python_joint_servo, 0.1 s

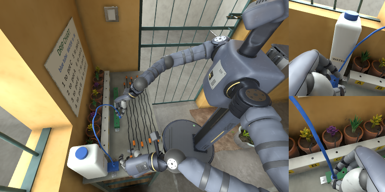R joints 67 -6 -72 67 36 -70 100, 604 198 118, -2 55 -84, 94 -28 -21, 0, tips 10 38 124, 18 58 126, 7 45 63, -10 43 56, -22 42 50. L joints 82 96 -99 120 36 -31 117, 514 418 172, 51 -50 -70, -70 -71 1, 9, tips 15 -30 124, 16 -64 125, 6 -44 74, -10 -41 66, -22 -39 59. Torso joints 661. Base. Camera 445 585 751, 5 -66 -75, -99 -14 6
right.servo_j([1.172, -0.110, -1.264, 1.171, 0.622, -1.224, 1.750])
right.gripper.move(0.000)
right.move_thumb(0.010, 0.038, 0.124)
right.move_index(0.018, 0.058, 0.126)
right.move_middle(0.007, 0.045, 0.063)
right.move_ring(-0.010, 0.043, 0.056)
right.move_little(-0.022, 0.042, 0.050)
left.servo_j([1.429, 1.676, -1.719, 2.088, 0.634, -0.538, 2.044])
left.gripper.move(0.009)
left.move_thumb(0.015, -0.030, 0.124)
left.move_index(0.016, -0.064, 0.125)
left.move_middle(0.006, -0.044, 0.074)
left.move_ring(-0.010, -0.041, 0.066)
left.move_little(-0.022, -0.039, 0.059)
torso.move(0.661)
base.move(0.000, 0.000, 0.000)

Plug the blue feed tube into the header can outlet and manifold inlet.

right.servo_j([1.193, -0.135, -1.404, 1.124, 0.515, -1.162, 1.961])
right.move_thumb(0.020, 0.067, 0.110)
right.move_index(0.021, 0.028, 0.110)
right.move_middle(0.006, 0.045, 0.063)
right.move_ring(-0.011, 0.043, 0.056)
right.move_little(-0.021, 0.041, 0.051)
left.servo_j([1.428, 1.636, -1.729, 2.118, 0.595, -0.513, 2.075])
left.move_middle(0.006, -0.043, 0.074)
left.move_ring(-0.010, -0.041, 0.065)
left.move_little(-0.021, -0.039, 0.059)
